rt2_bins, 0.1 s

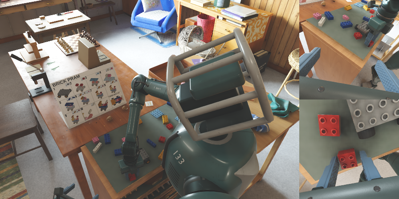R 311 -186 33, 0 0 -100, -89 -46 0, 42. L 485 -21 149, -30 -84 -45, -94 34 0, 110. Base. Camera 169 450 1055, 6 -77 -64, -100 -7 -1

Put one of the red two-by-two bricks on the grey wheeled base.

0 128 128 128 128 128 128 205 128 128 128 128 128 128 0 128 128 128
